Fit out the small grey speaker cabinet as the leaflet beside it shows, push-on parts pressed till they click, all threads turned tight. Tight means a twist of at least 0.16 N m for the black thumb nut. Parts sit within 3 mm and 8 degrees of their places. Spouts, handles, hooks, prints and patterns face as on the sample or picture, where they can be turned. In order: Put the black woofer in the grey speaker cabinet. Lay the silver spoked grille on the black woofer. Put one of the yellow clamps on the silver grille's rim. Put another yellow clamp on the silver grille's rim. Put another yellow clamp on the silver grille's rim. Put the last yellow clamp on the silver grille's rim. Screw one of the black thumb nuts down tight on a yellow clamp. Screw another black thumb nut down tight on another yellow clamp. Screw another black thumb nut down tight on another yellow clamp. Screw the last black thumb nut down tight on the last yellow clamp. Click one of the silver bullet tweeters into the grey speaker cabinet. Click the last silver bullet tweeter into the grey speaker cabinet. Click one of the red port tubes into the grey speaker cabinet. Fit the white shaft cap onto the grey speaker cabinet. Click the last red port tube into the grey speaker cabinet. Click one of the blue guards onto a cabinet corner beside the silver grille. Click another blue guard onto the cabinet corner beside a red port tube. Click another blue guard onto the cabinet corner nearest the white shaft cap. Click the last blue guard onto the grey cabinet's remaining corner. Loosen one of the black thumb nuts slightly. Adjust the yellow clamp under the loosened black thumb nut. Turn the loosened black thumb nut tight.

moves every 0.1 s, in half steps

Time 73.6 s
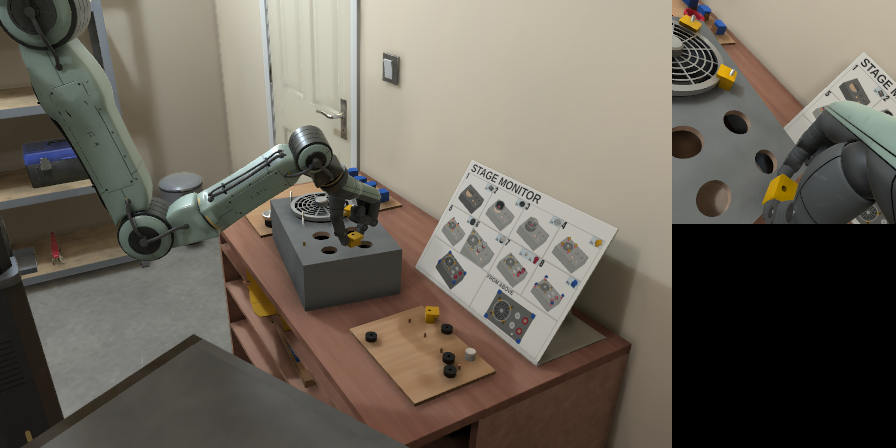C526 R504641532500600499574500567012t520535648i520578650m508554576r487552568e407619495

R451478587502484501500
R450478589502484501500
R452480590502486501500
R452482590502486501500
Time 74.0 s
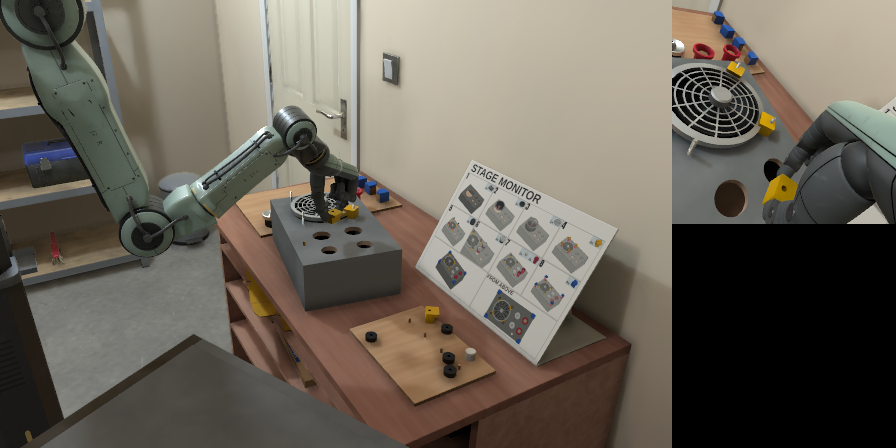C526 R493637551500600500566500575012t520535648i520578650m508554576r487552568e405619499

R450484589502486501500
R450484589502486501500
R450486589502486501500
R452488590500486500500
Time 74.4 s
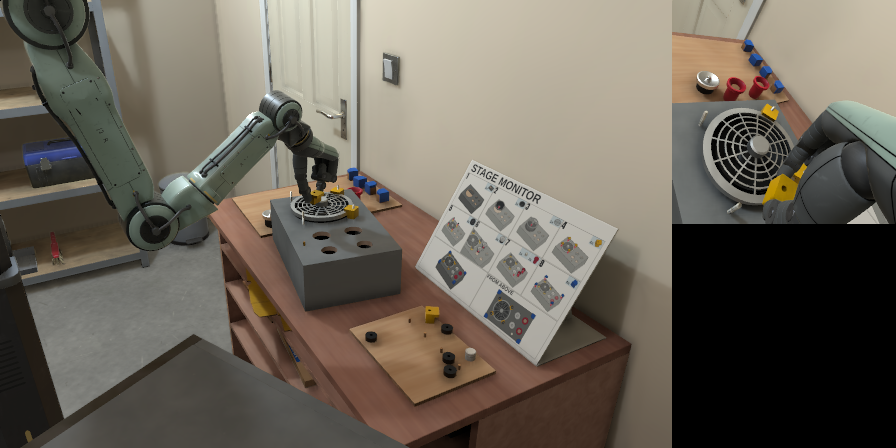C526 R482633571500600500558500581012t520535648i520578650m508554576r487552568e405619504

R452492590500488500500
R450494589502488501500
R452502586502488501500
R455514580502490501500
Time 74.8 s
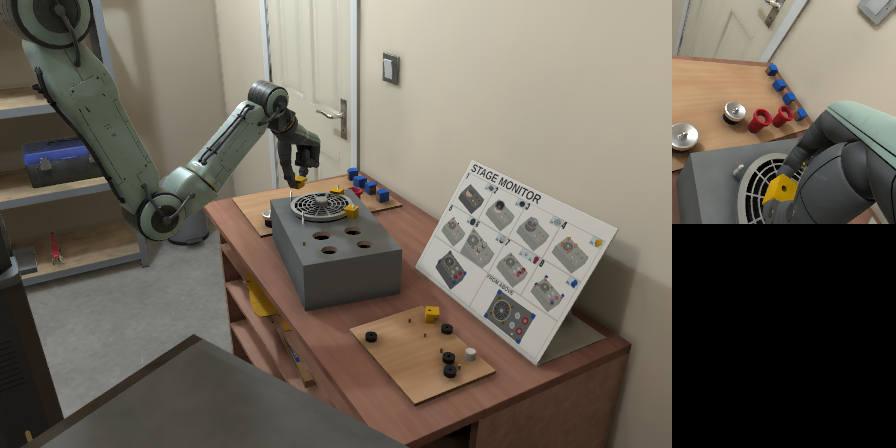C526 R471632590500600499550501586012t520535648i520578650m508554576r487552568e405617511

R467524562502492501500
R483530532
R494526510503498499500
hold
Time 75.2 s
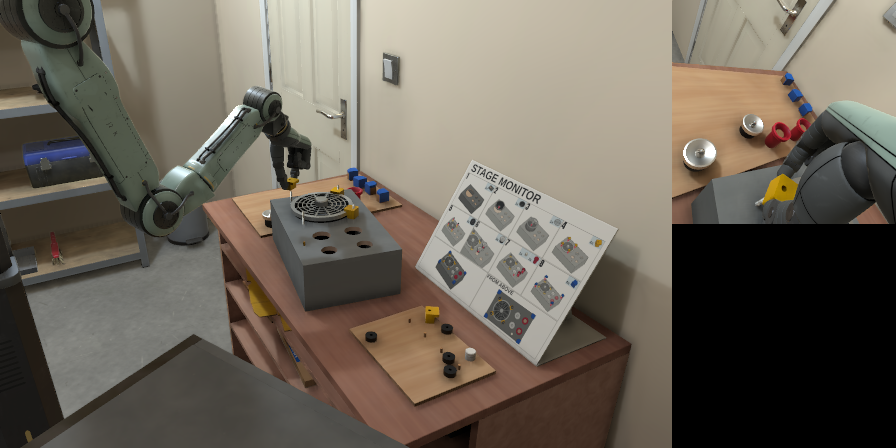C526 R466638599500600499547501588012t520535648i520578650m508554576r487552568e404617513

R501502498
hold
hold
R500502500
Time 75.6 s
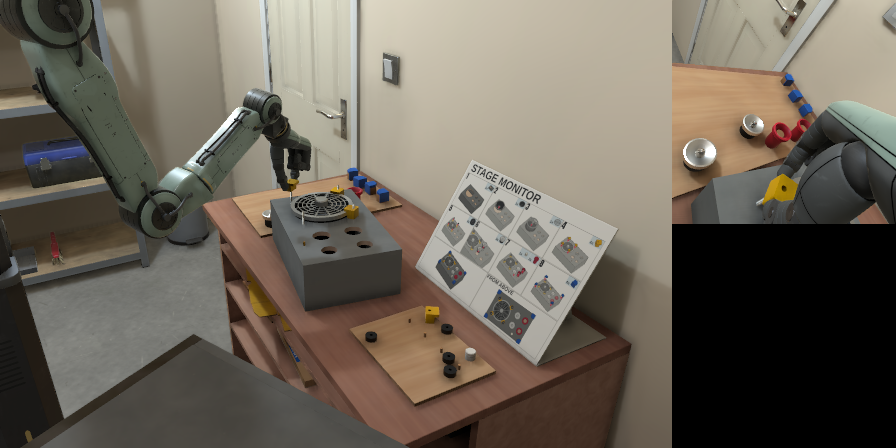C526 R466639599500600500547500588012t520535648i520578650m508554576r487552568e404617513

R502504501
R503508502
R503510502
R502510501
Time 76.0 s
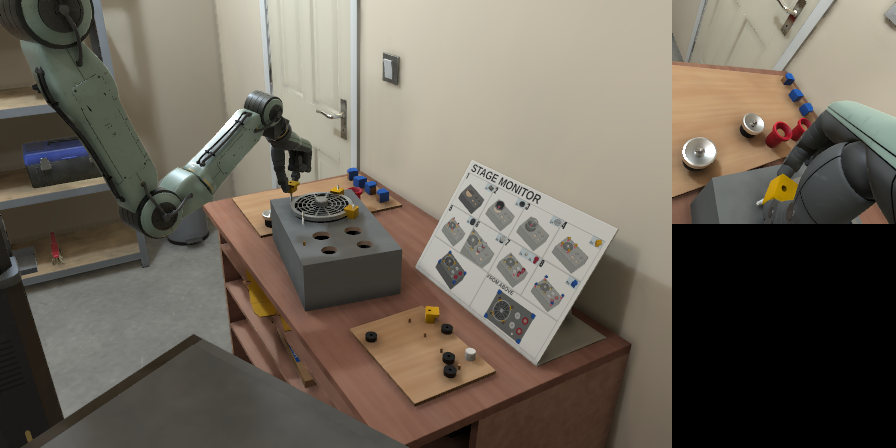C526 R467640600500600500547500588012t520535648i520578650m508554576r487552568e404617513

R500510500
R498510499
R498510499
R499510502
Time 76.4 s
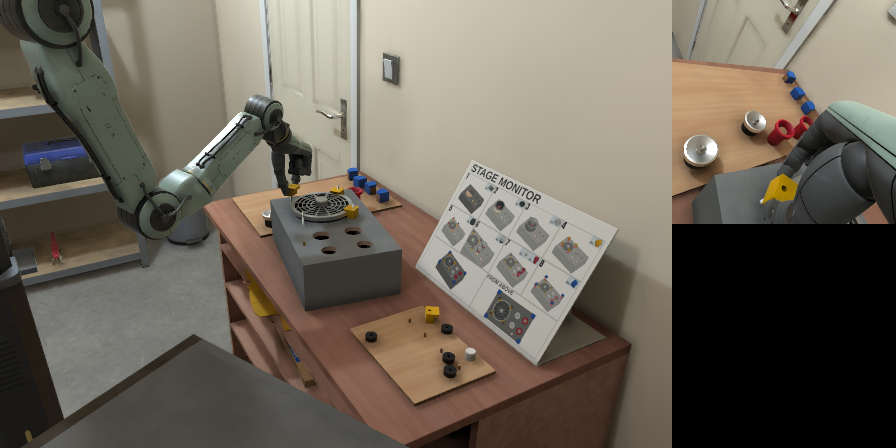C526 R467642600500600500547500588012t520535648i520578650m508554576r487552568e403618512

R499510502
R497512501
R498512499
R500510500500502500500
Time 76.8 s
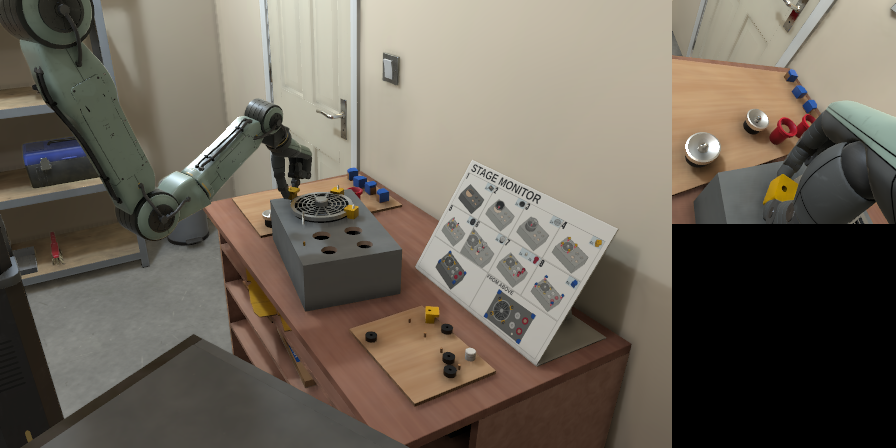C526 R466645600500600500547500588012t519535648i520578650m508554576r487552568e402618511

R500510500
R500510500
R500510500
R500510500
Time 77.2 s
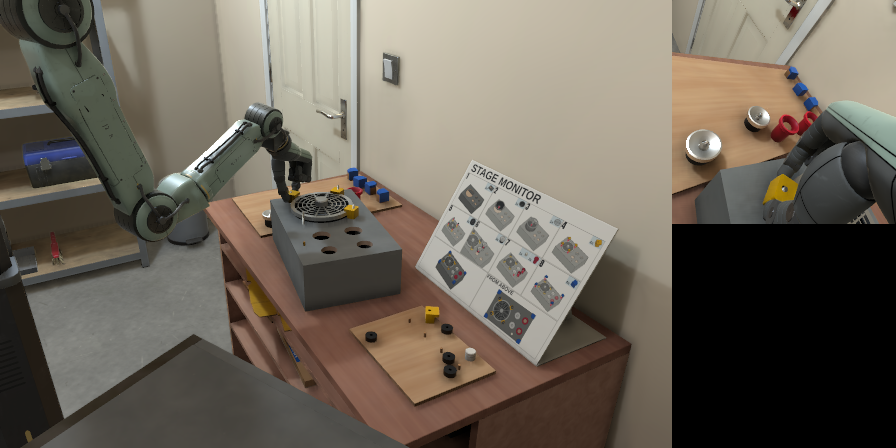C526 R466647600500600500548500588012t519535648i520578650m508554576r487552568e402618511

R501510498
R501510498
R500510500
R500508500
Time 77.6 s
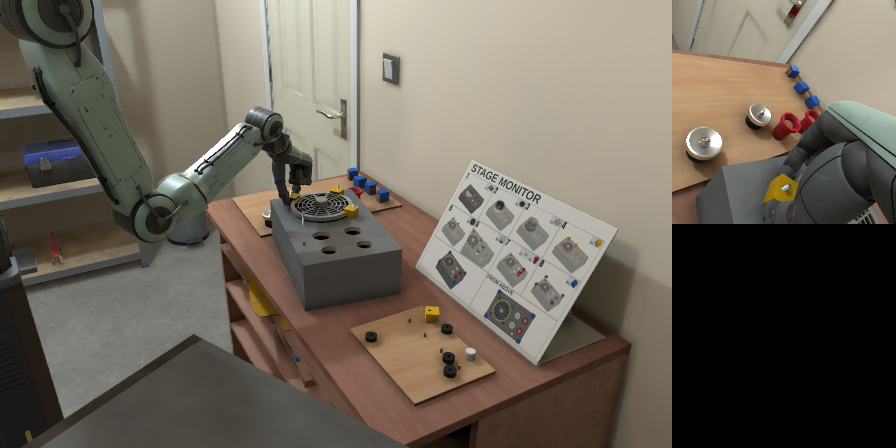C526 R467649600500600500548500588012t519535648i520578650m508554576r487552568e401618510

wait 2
R500506500t501506498i501494498
R500504500t500501500i500500501
Rt500499500i500501500
hold
Rt500499500i500501499
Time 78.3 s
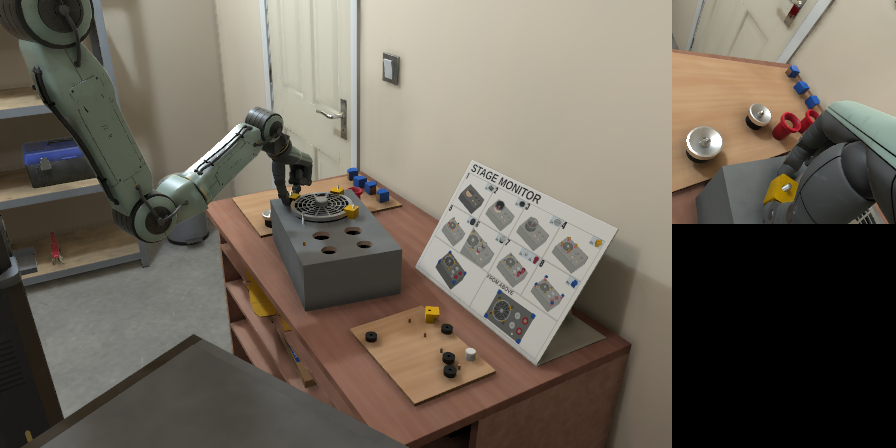C526 R467649600500600500548500588015t519533648i520580650m508554576r487552568e401618510

R500498500
R500482500t500495500i499505500m500500501r500500501
R502464497499502502500t500494500i499505500m500499506r500498505
R514452485499512502500m500498509r500497508
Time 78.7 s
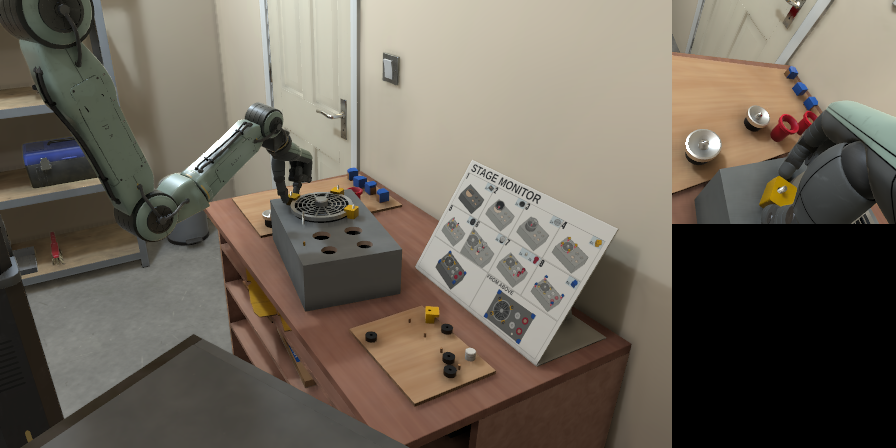C526 R467646599500600500548500588021t519529648i520584650m508554578r487551570e402618511

R527450472501524503500m500498509r500497508
R535462458502530504500i500501500m500500506r500499506
R543476449504534505500m500500503
R544486447504536505500m500500503r500500502
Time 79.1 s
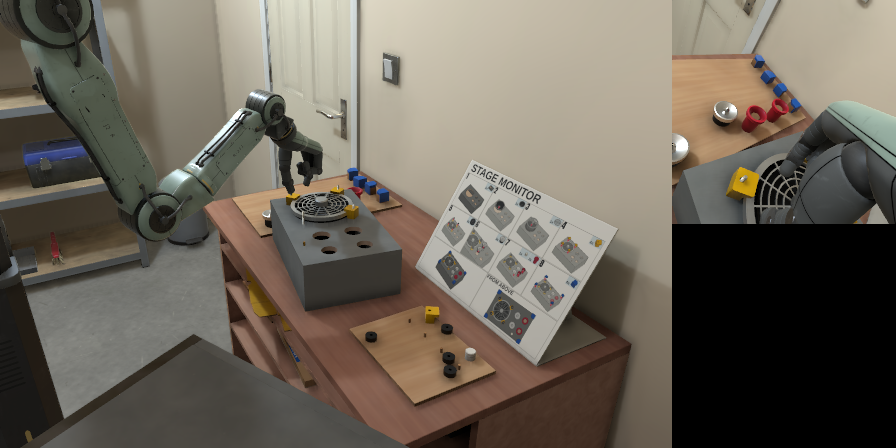C526 R474637591497600502566500575024t519527648i520586650m508552587r487549578e404618510

R543492449502536504500m500500502
R542496451502536504500
R542496451503536502500
R539498451503536502500
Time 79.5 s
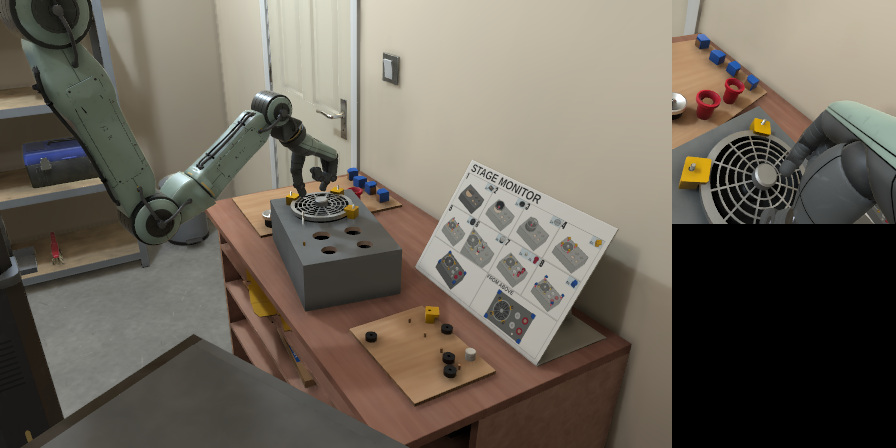C526 R483636580495600507584500554024t519527648i520586650m508552589r487549579e404618508

R538502453503536502500
R537502455503536502500
R537502455504536500500
R536504456504536500500
